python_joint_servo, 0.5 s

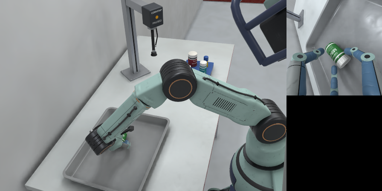R joints -18 41 84 -50 71 -47, 531 -5 55, 3 -72 -69, -3 69 -72, 61, tips 0 -38 147, 33 19 146, -33 19 146. Torso joints 235. Camera 176 775 950, 22 -75 -63, -97 -21 -8
arm.servo_j([-0.309, 0.707, 1.472, -0.877, 1.244, -0.812])
arm.gripper.move(0.061)
arm.move_thumb(0.000, -0.038, 0.147)
arm.move_index(0.033, 0.019, 0.146)
arm.move_middle(-0.033, 0.019, 0.146)
torso.move(0.235)

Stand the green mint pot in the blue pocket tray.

arm.servo_j([-0.306, 0.746, 1.469, -0.887, 1.219, -0.785])
arm.gripper.move(0.051)
arm.move_thumb(0.000, -0.034, 0.147)
arm.move_index(0.029, 0.017, 0.147)
arm.move_middle(-0.029, 0.017, 0.147)
